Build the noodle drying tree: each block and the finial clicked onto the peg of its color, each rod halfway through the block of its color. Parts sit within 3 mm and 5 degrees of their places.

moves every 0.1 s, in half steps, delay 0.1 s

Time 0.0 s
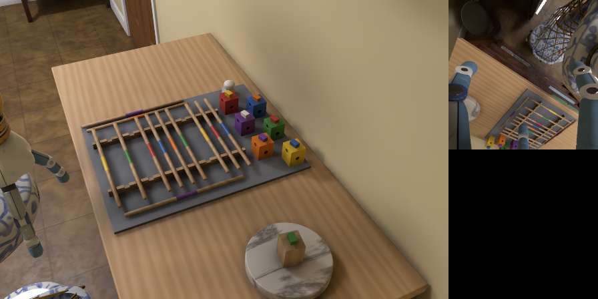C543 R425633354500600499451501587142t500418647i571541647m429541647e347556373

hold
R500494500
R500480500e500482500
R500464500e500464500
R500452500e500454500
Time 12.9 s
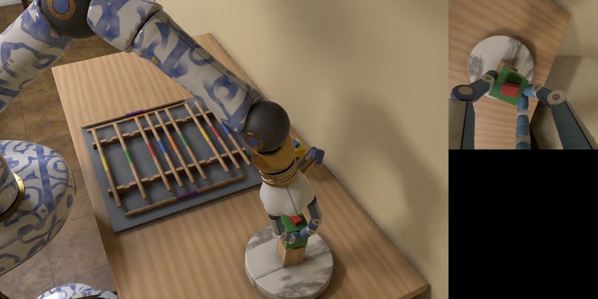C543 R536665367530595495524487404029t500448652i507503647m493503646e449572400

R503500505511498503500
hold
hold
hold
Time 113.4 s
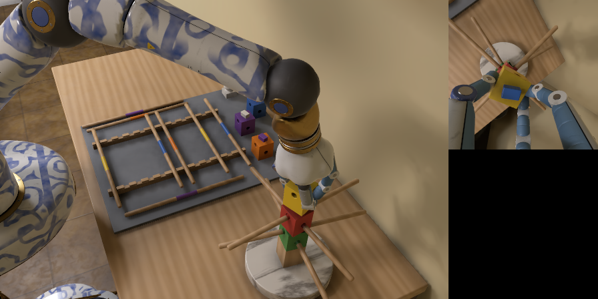C543 R539643369525596512573489433029t500450652i507504646m493505647e447569388

R500516500
R500512500
hold
hold
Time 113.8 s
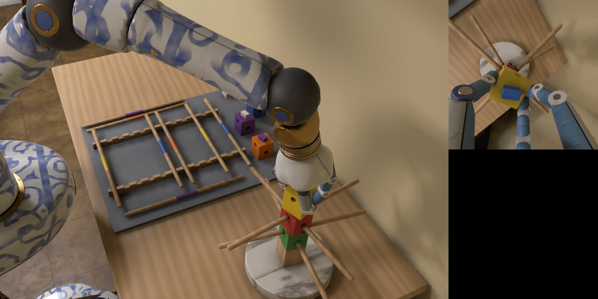C543 R539646369525596512574489433029t500450652i507504646m493505647e448570388

Rt500488499i503502500m497502500
hold
Rt500489499
Rt500493498i503502500m497502500
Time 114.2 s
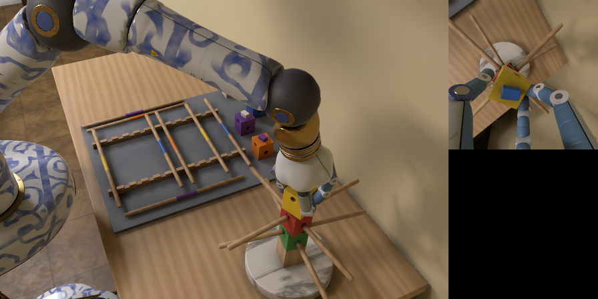C543 R539646369525596512574490433038t500440651i509506646m491506646e448570388

Rt500497498i503502500m497502500
Rt500497498i503501500m497502500
Rt500498498i503501500m497501500
Rt500500499i504502500m497501500
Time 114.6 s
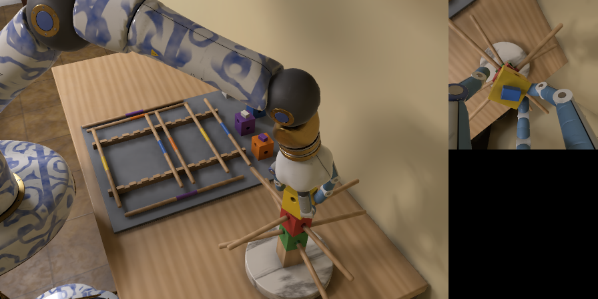C543 R539646369525596512574489433045t500436649i512507646m488508646e448570388

Rt500502499i504502500m497502500
Rt500504499i504502501m496502500
Rt500504499i505503501m496502500
Rt500504499i505503501m496502500
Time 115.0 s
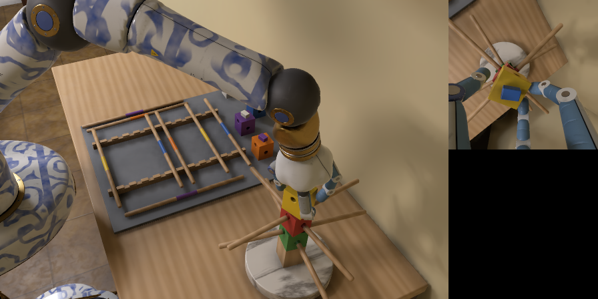C543 R539646369525596512574489433050t500438648i516509646m484509646e448570388

R500496500t500520499i519511500m481511500
R498480501t500513499i523513500m477514500
R495462503t500503499i524514500m475515500
R494446505t500492500i518510500m482510500
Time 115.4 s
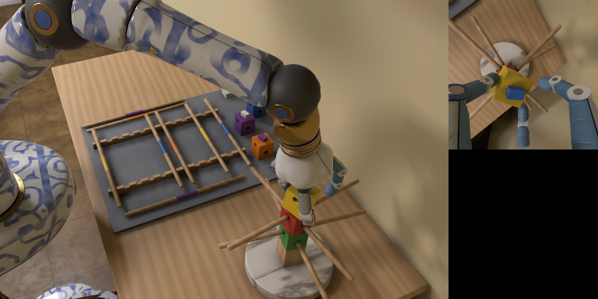C543 R539644369525596512573489433068t500453647i534520647m466520647e448569388

R497444503m489506500
R514460489t500496500
R529480473
R534496469
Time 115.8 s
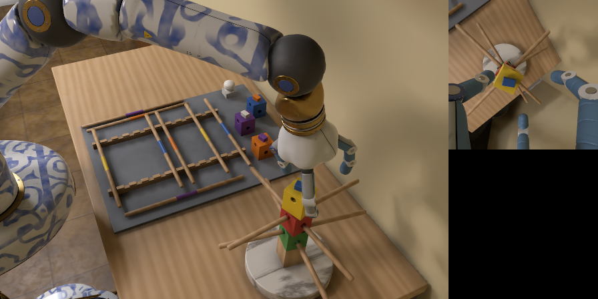C543 R540634369525596512573489433094t500444647i547527647m453527647e446568387

R528500475
R514498488
hold
R500500500
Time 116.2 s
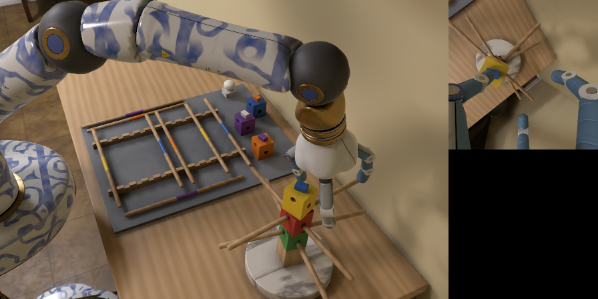C543 R545634364524596512574490433094t500444647i548527647m452528647e452575382

hold
R500502500
R502508499
R502518499
R502522499
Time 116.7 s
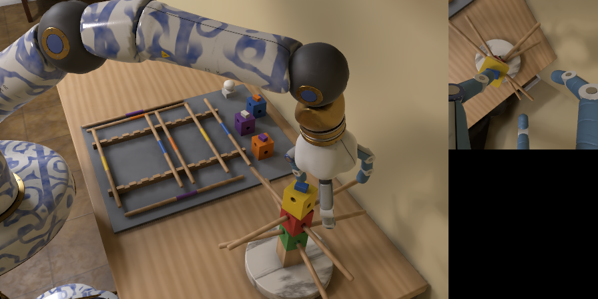C543 R545634364525596512573489433094t500444647i548527647m452528647e452575382

R500518500
R502522501
R504524499t500501501
R504524499t500499501
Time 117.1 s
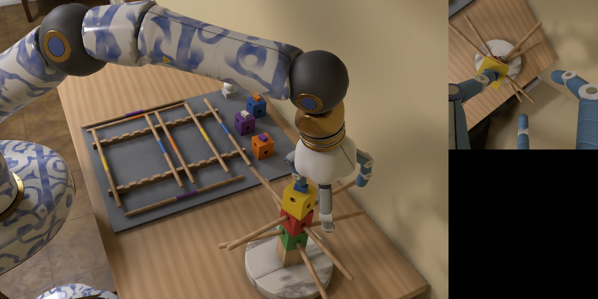C543 R545636364524596513574491433093t500445646i548527647m452528647e453576382

hold
hold
R505516497t500497502
R505510497t500496502
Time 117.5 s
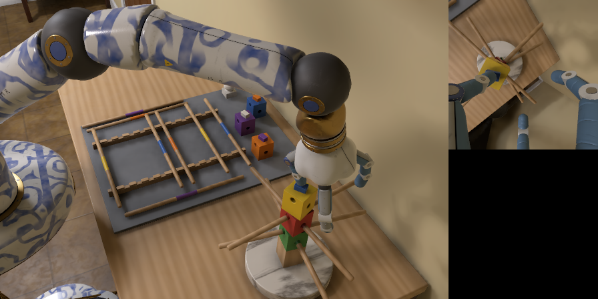C543 R545637364523596514574492433093t500447646i548527647m452528647e453577381

R505504497
R503498497t500496501
R502490499
R499482502t500497500
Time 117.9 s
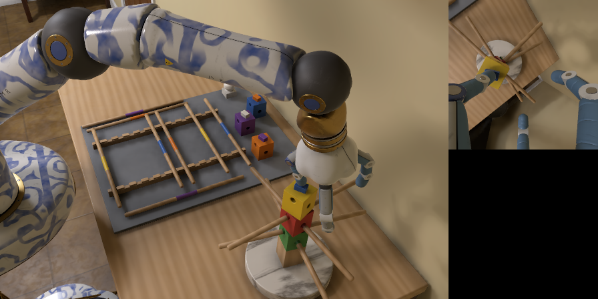C543 R545636364523596514574492433094t500445647i548527647m452528647e453577381

R499484502t500500499
Rt500501499
hold
Rt500501500
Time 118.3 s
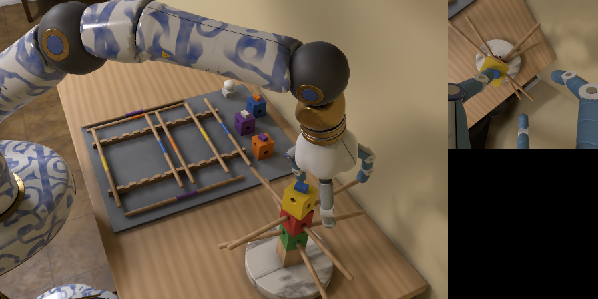C543 R545634364525596512573490433095t500444647i548527647m452528647e452575382

Rt500501500
R498496501t500503500i498499500m502499500
R491484508500498500500t500508500i493496500m507496500
R479472521498494501500t500511500i490494500m510494500
R455478547496488501500t500510500i490494500m510494500e460446544
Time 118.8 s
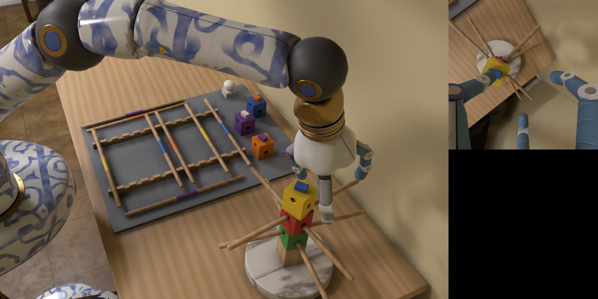C543 R544632365525596512574489434086t500449647i544525647m456526647e451574382

R430494573493482502500t500511500i490494500m510494500
R419512590493478504500t500512500i489494500m510494500
R419526595491474503500t500512500i489494500m511494500
R426538595490472505500t500512500i489494500m511494500
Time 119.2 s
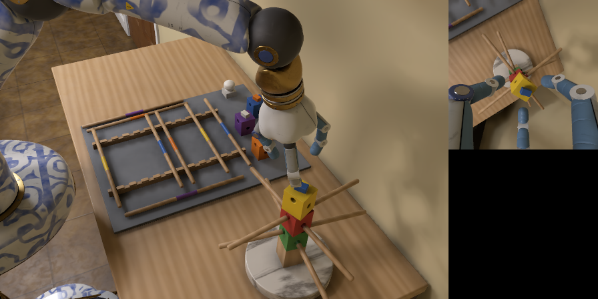C543 R530632381522597511583487445058t500463647i532518647m467519647e440561393

R428542600490468505500t500512500i489494500m511494500
R432546601489466507500t500512500i489494500m511494500
R437548600489466507500t500503499i495497498m504497498
R441550601491464508500t500507497i491495496m509495496
